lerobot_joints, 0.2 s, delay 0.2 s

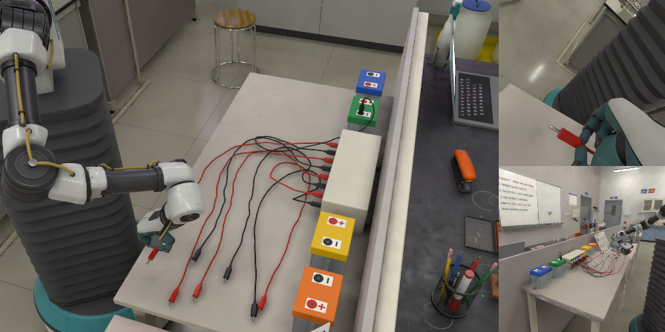R joints -21 64 98 89 -94 -133, 196 -470 47, 5 -1 -100, -73 68 -5, 0, tips 18 36 106, 19 53 107, 7 45 62, -10 42 56, -22 41 51. Torso joints 412. Base. Camera 171 -1259 1019, 24 70 -67, 95 -32 0
{"j1.pos": -20.8, "j2.pos": 64.5, "j3.pos": 98.2, "j4.pos": 88.5, "j5.pos": -94.4, "j6.pos": -133.1, "grip.pos": 0, "thumb_x.pos": 17.6, "thumb_y.pos": 35.8, "thumb_z.pos": 105.7, "index_x.pos": 19.0, "index_y.pos": 53.2, "index_z.pos": 107.4, "middle_x.pos": 6.6, "middle_y.pos": 45.4, "middle_z.pos": 62.3, "ring_x.pos": -9.9, "ring_y.pos": 42.3, "ring_z.pos": 56.0, "little_x.pos": -21.6, "little_y.pos": 41.5, "little_z.pos": 51.3, "t1.pos": 412.1, "forward.pos": 0.0, "left.pos": 0.0, "turn_left.pos": 0.0}

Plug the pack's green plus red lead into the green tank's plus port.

{"j1.pos": -16.7, "j2.pos": 70.8, "j3.pos": 99.0, "j4.pos": 99.4, "j5.pos": -83.5, "j6.pos": -120.0, "grip.pos": 0, "thumb_x.pos": 18.4, "thumb_y.pos": 40.8, "thumb_z.pos": 103.3, "index_x.pos": 19.5, "index_y.pos": 48.5, "index_z.pos": 105.1, "middle_x.pos": 6.6, "middle_y.pos": 45.4, "middle_z.pos": 62.2, "ring_x.pos": -10.4, "ring_y.pos": 41.9, "ring_z.pos": 56.4, "little_x.pos": -21.1, "little_y.pos": 41.0, "little_z.pos": 51.8, "t1.pos": 412.1, "forward.pos": 0.0, "left.pos": 0.0, "turn_left.pos": 0.0}
